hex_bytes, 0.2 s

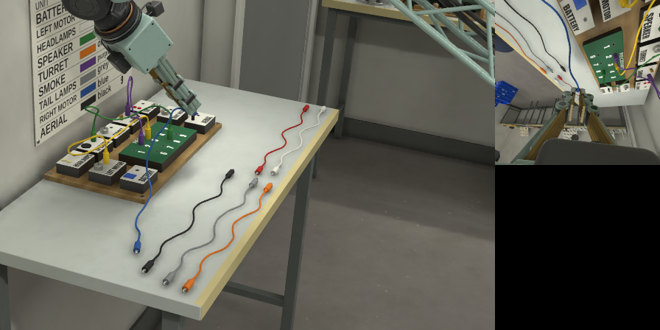R -75 637 1559, 51 76 41, -63 0 78, 10. Camera 1577, 3 44 90, 100 -8 0

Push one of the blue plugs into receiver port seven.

7DA8C37CB975A63A1FFFF
